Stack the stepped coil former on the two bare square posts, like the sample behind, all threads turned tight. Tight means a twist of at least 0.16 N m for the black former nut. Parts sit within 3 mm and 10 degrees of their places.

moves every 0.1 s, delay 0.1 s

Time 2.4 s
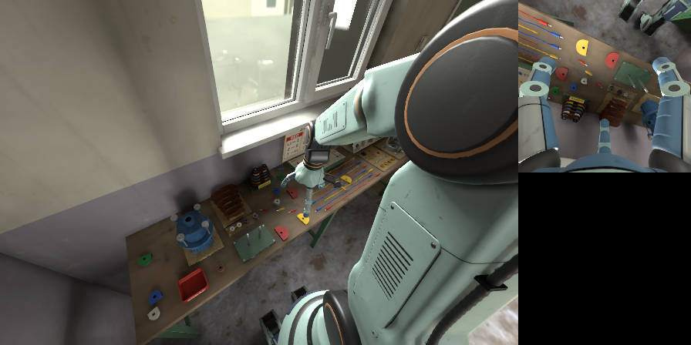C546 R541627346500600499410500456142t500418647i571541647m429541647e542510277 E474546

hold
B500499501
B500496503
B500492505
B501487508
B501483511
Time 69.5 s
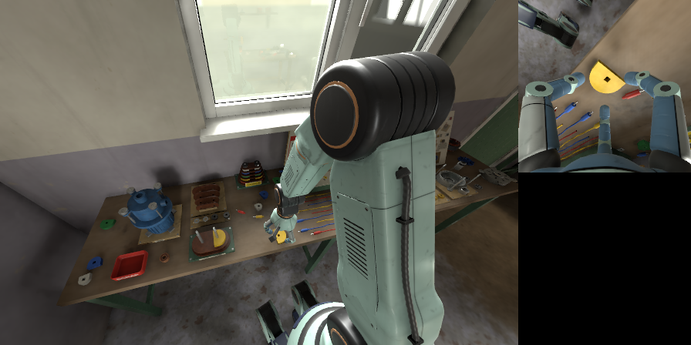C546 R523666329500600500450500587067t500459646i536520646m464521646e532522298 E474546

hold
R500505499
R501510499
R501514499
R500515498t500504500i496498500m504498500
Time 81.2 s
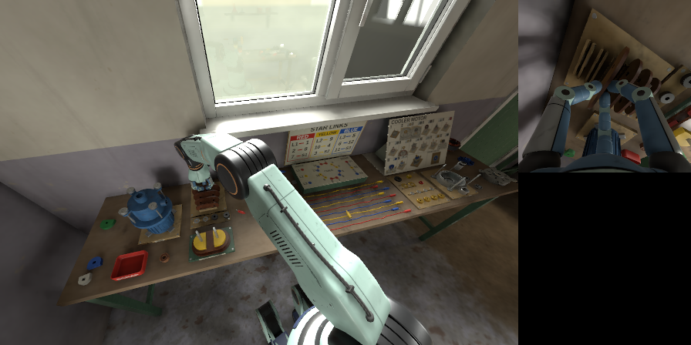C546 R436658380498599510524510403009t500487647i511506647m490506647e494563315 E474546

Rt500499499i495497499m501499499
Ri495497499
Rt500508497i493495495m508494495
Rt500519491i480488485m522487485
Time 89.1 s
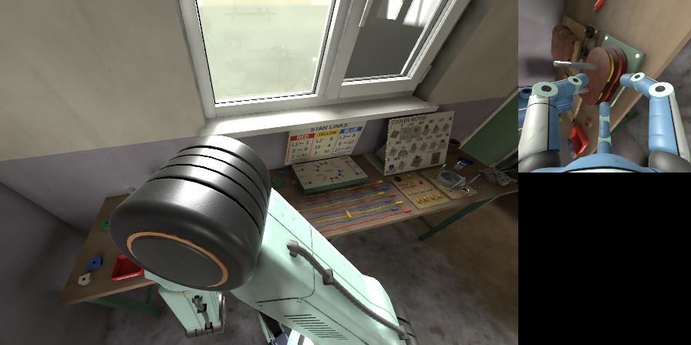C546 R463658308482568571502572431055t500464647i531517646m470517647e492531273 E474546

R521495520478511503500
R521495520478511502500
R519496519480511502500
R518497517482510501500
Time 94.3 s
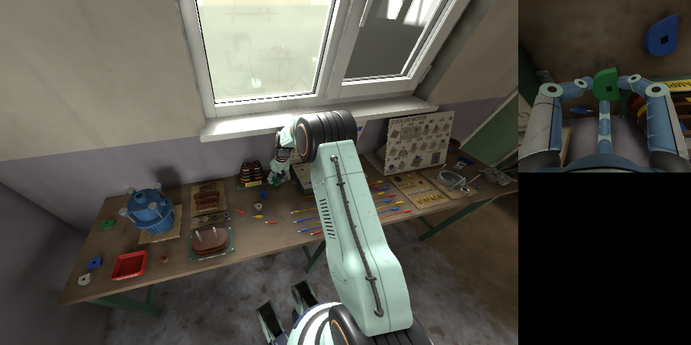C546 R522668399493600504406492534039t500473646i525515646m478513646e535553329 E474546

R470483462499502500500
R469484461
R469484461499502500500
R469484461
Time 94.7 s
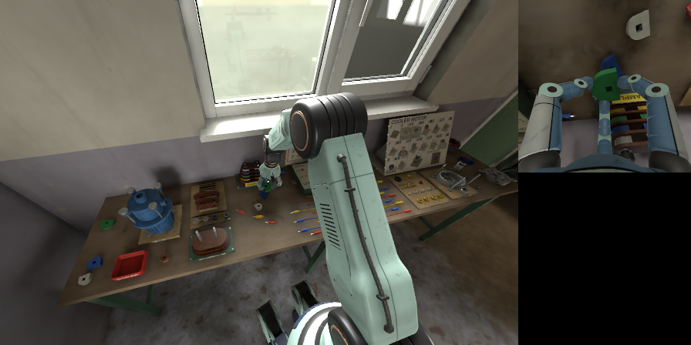C546 R509660383494600504407493536039t500473646i525515646m478513646e529540319 E474546

R469484461500501501500
R469484461500502501500
R469484461499502500500
R469483462
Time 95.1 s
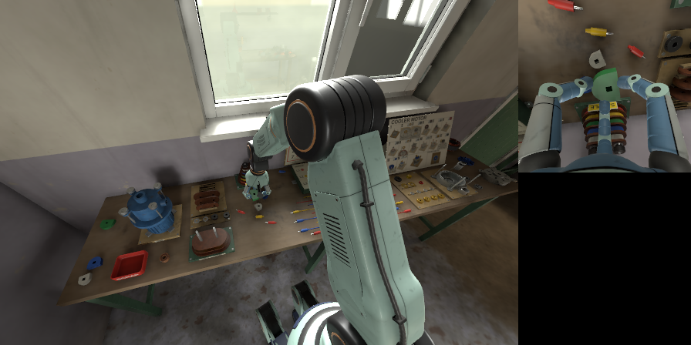C546 R495653365493600505408492539039t500473646i525515646m478513646e525530307 E474546

R469482462499501500500
R470481462499502501500i482488492
R470480462499502501500
R470479462
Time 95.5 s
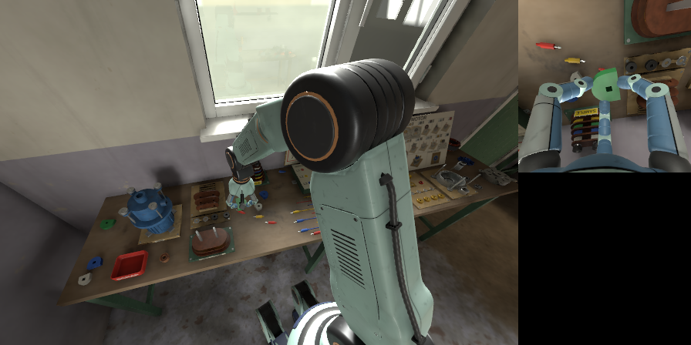C546 R482645348494600504409492541039t500473646i525514646m478513646e523523295 E474546

R470482462499502500500
R470485463
R472493465499501501500
R475501469500501501500
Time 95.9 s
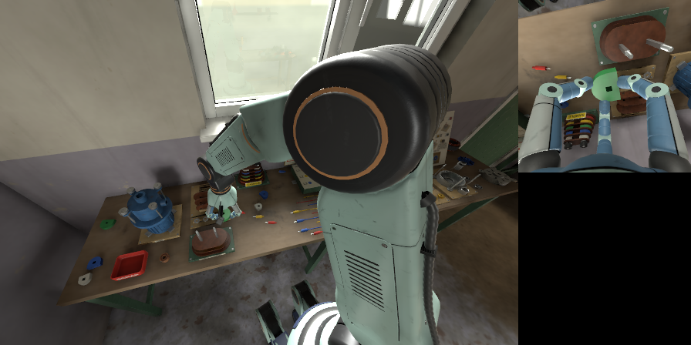C546 R468637332494600504410493543039t500473646i525514646m478513646e523519286 E474546

R482506478
R489507487499501500500
R495505494
R498503498
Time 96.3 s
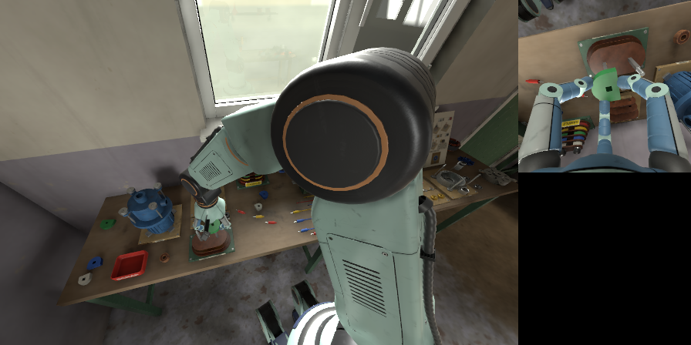C546 R462640323494600504411493544039t500473646i525514646m478513646e520519283 E474546

hold
hold
hold
R501501501500501500500
R502502502499502499500
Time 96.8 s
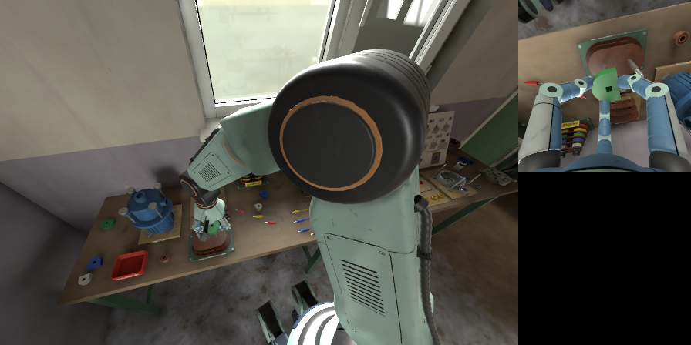C546 R461640323494600504411493544039t500473646i525514646m478513646e519519284 E474546

R502503501499502499500
R501504501500502499500m516489492
R500505501
R499506500
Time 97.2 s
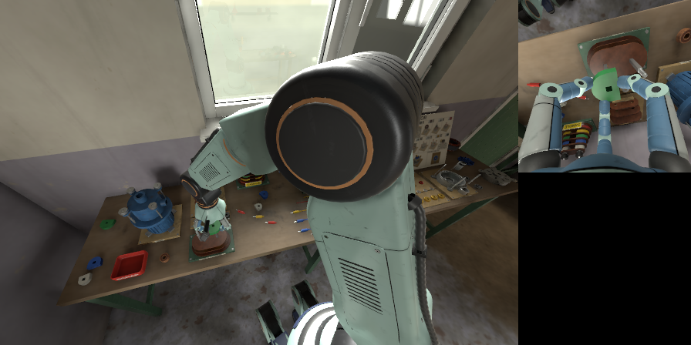C546 R462642323495600503412494547039t500473646i525514646m478513646e518520284 E474546

R500508500
R500510500
R500512500
R500514500
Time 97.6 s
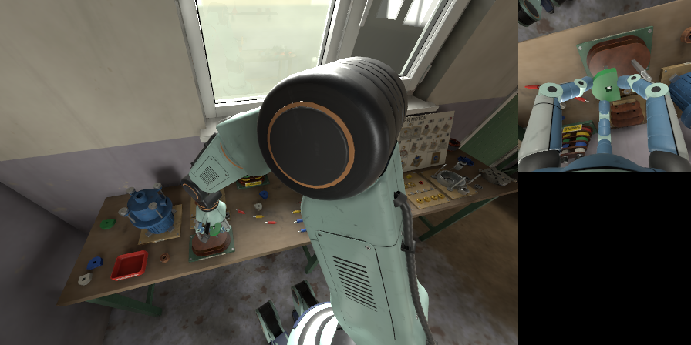C546 R462645324495600504412494547039t500473646i525514646m478513646e516521286 E474546

R500518500
R500523500
R500524501
R500522500
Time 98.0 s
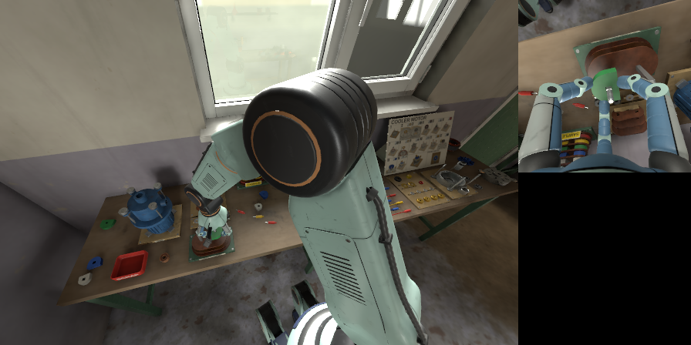C546 R462653324495600504412494547039t500473646i525514646m478513646e512524289 E474546

R500515500
R500508500
hold
hold
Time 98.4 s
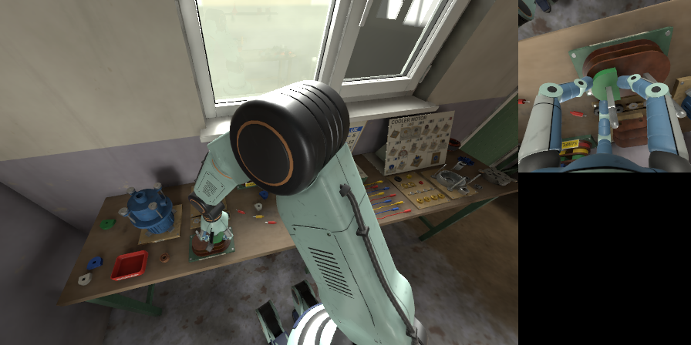C546 R462660323495600504412494547039t500473646i525514646m478513646e509528292 E474546

hold
Rt500508498i491494497m508495497
Rt500501500i499500500m501500500
Rt500498500i502501500m498501500
Rt500496500i503502500m497502500
Rt500496500i503501500m497501500
hold
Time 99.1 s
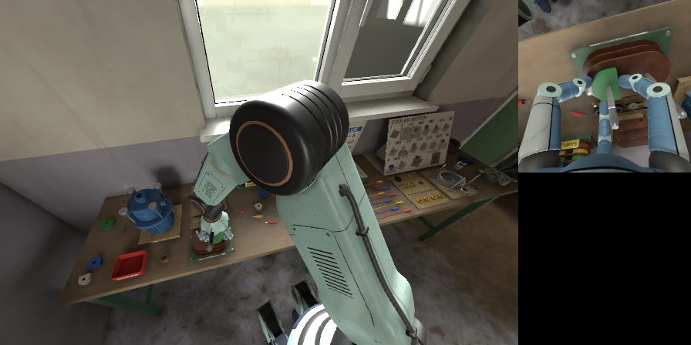C546 R462660323495600504412494547044t500471646i527516646m476514646e509528292 E474546

Rt500497500i500500499
Ri499500500
Rt500497500
Rm498501500
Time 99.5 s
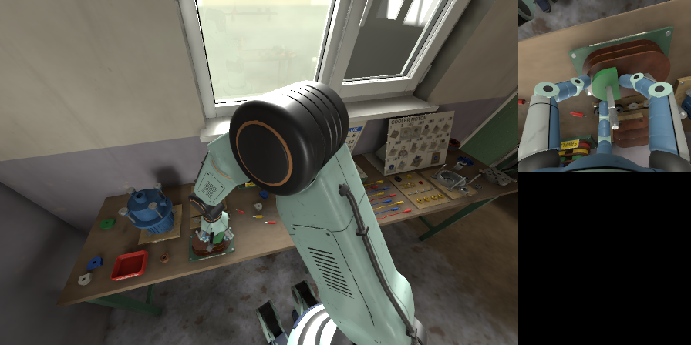C546 R462660323495600504412494547048t500468646i528516646m474515646e509528292 E474546

Rt500499500i501500500m497502500
hold
Ri501501500
R500495500
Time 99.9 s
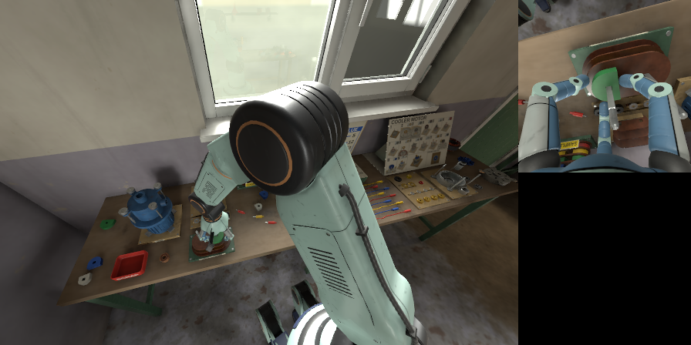C546 R462660323495600504412494547051t500466646i529516646m471516646e509528292 E474546

R500488500
R499476500
R499462501500498500500
R496457502500492499500t500495500i504502500m496503500
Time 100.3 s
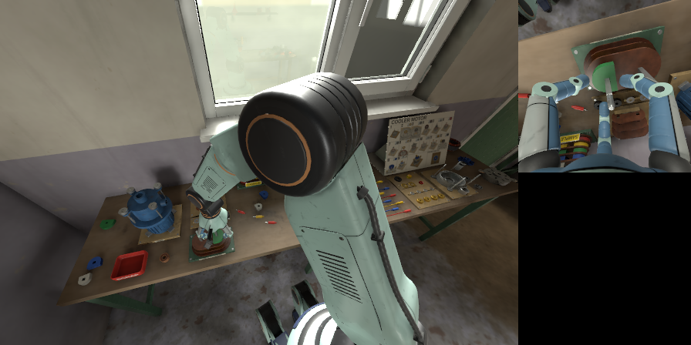C546 R462652324495600504412494547052t500466646i529517646m471517646e512525290 E474546

R490460504500483499500
R484466507500474498500
R480470510501467498500
R478472511501463498500
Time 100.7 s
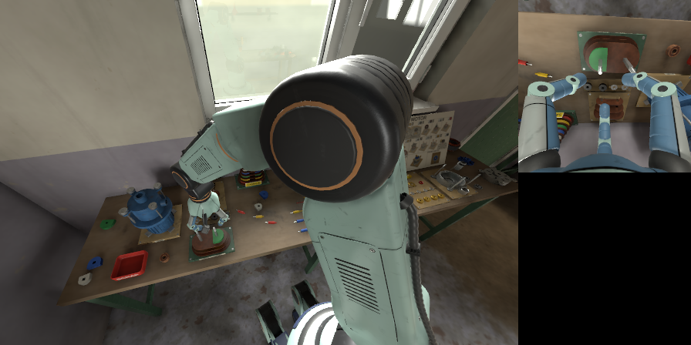C546 R457635326496600503402496518060t500461646i532519646m467519646e517520285 E474546

R479472510501461498500
R479473509501461498500
R479473510501461498500
R479472510500460498500
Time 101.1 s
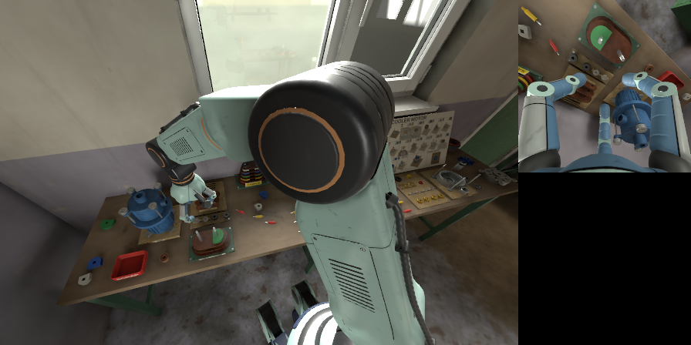C546 R447623330497600502408498460061t500461646i533519646m467519646e515521285 E474546

R479473510500460498500
R479479510500462499500
R479488510500463499500
R482497509500470499500
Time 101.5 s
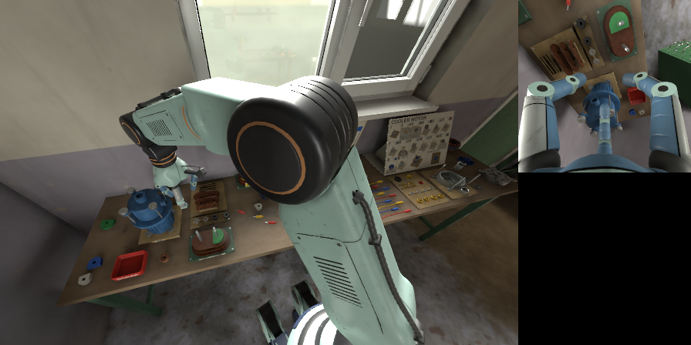C546 R438613335499600500446500416061t500461646i533519646m467519646e509525288 E474546

R487503506501479499500
R493505504501488500500
hold
hold
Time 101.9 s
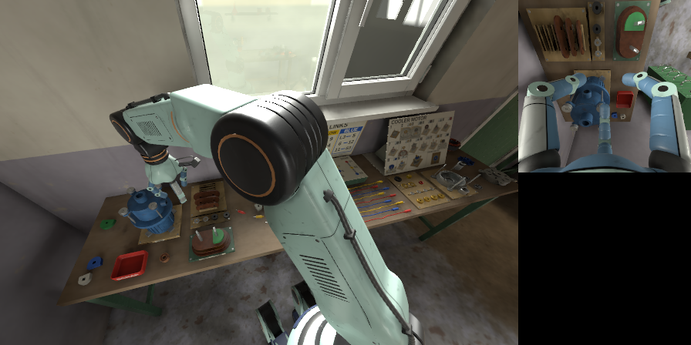C546 R433614337500600500472500404061t500461646i533519646m467519646e504530290 E474546

hold
B500501500
B501504500
B503509500
B504513500
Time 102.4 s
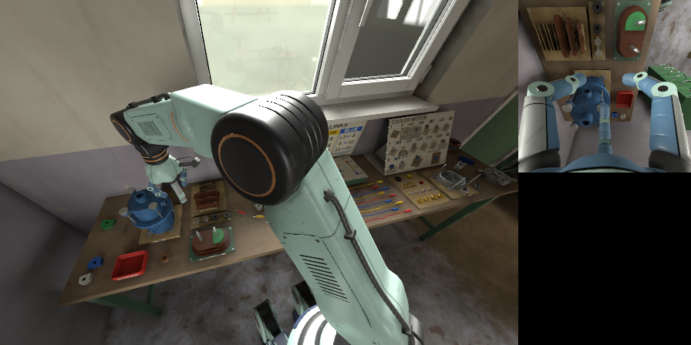C546 R433614337500600501471501404061t500461646i533519646m467519646e504530290 E474546

B506517500
B507521500
B508525500
B509528499
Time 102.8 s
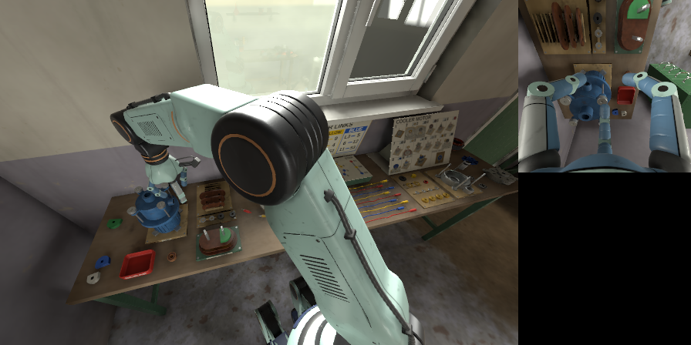C546 R433614337500600501471501404061t500461646i533519646m467519646e504530290 E474546

B509531499
B510533500
B511535500
B512536500
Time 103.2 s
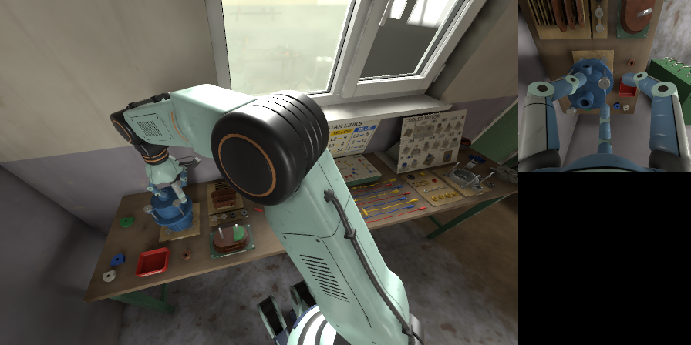C546 R433614337500600501471501404061t500461646i533519646m467519646e504529290 E474546

B512538500
B512538500
B511537499
R500500500 B511535499
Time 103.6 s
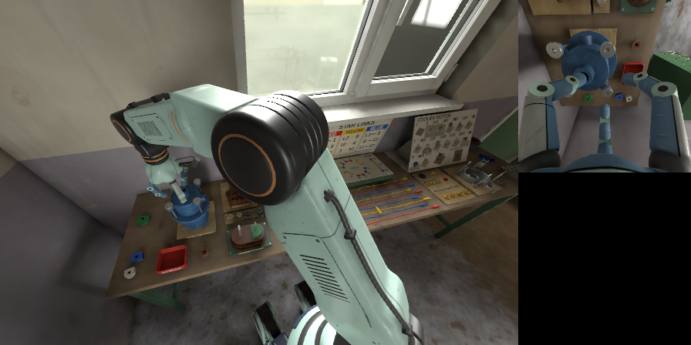C546 R433614337500600501471501404061t500461646i533519646m467519646e504529290 E474546

B511534500
B510532500
B509530500
B508527500
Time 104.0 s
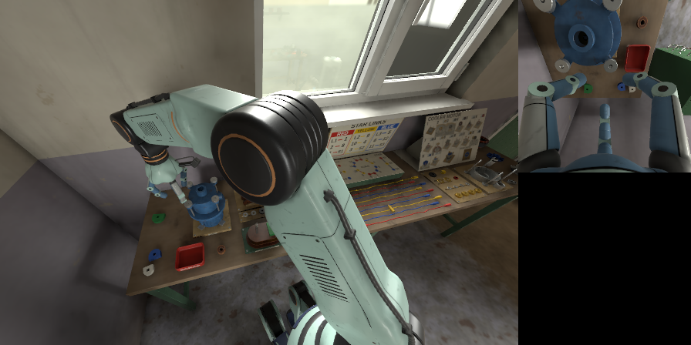C546 R433614337500600501471501404061t500461646i533519646m467519646e504530290 E474546

B508524500
B507520500
B505516500
B503512500
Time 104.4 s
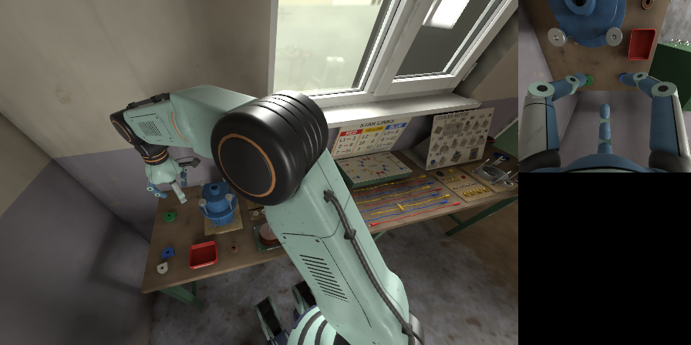C546 R433614337500600501471501404061t500461646i533519646m467519646e504529290 E474546

B502508500
hold
hold
hold
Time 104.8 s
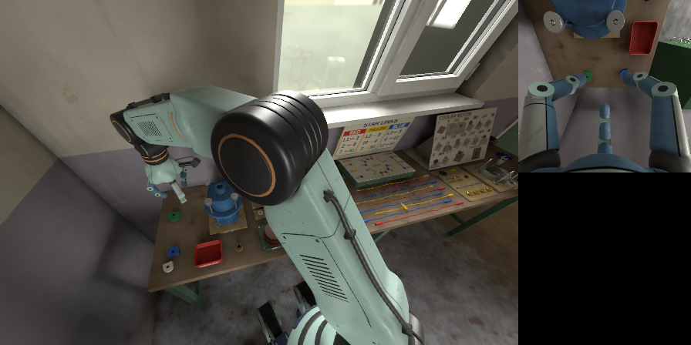C546 R433614337500600501471501404061t500461646i533519646m467519646e504530290 E474546

hold
hold
R494503502
R488507505
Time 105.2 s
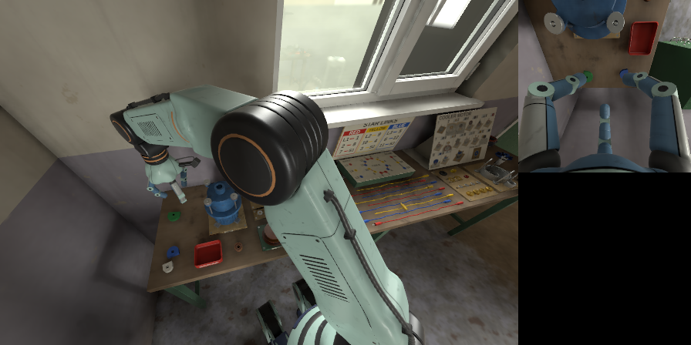C546 R433614337500600501471501404061t500461646i533519646m467519646e504530290 E474546

R481517508
R477529510
R476540511
R477546510
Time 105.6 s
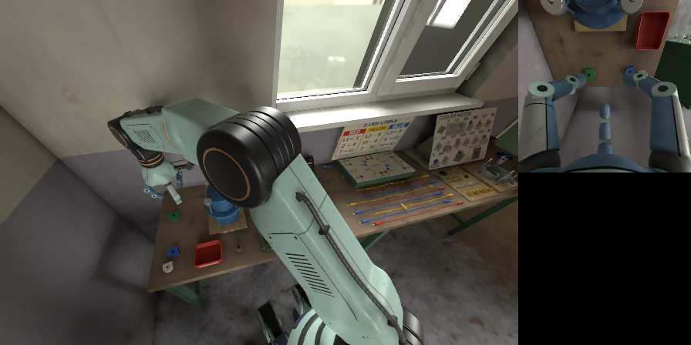C546 R425621340500600500471500404061t500461646i533519646m467519646e497537294 E474546

R478547509
R477548509
R477548510
R477548510
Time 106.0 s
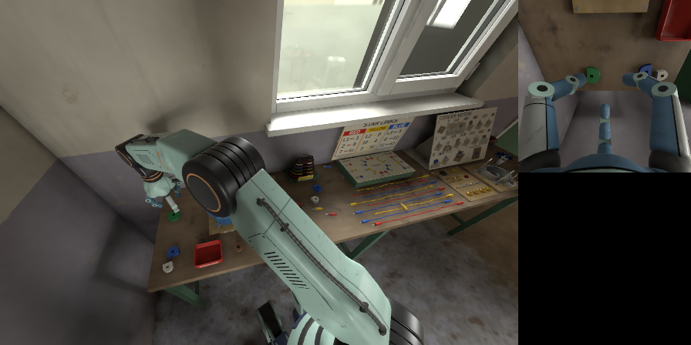C546 R416642345500600500471500404061t500461646i533519646m467519646e486553300 E474546

R477544510500499500500
R477538510
R482528508
R487518505
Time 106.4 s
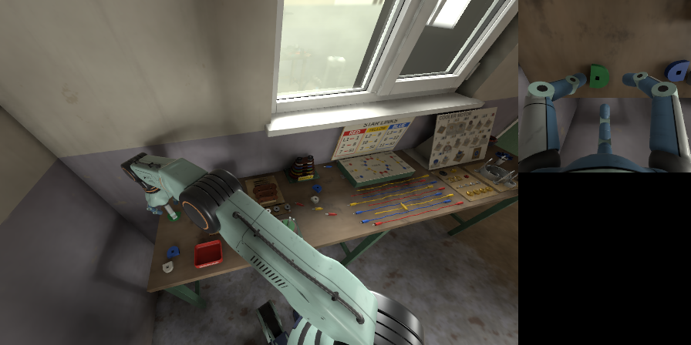C546 R406661349501600500472500404061t500461646i533519646m467519646e476577303 E474546

R493509502
R498504501
hold
hold
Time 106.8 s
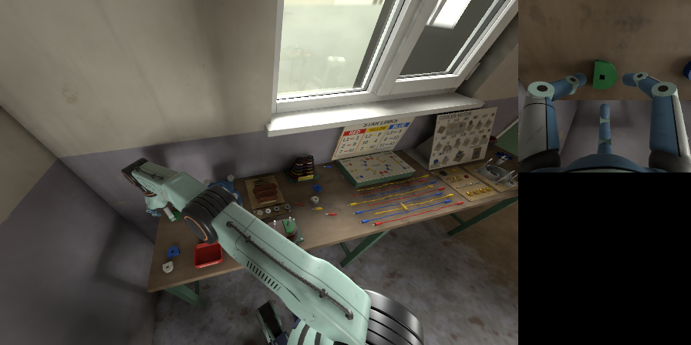C546 R402666350501600500472500404061t500461646i533519646m467519646e474588304 E474546

hold
R501506500
R503512500500499500500
R503516501
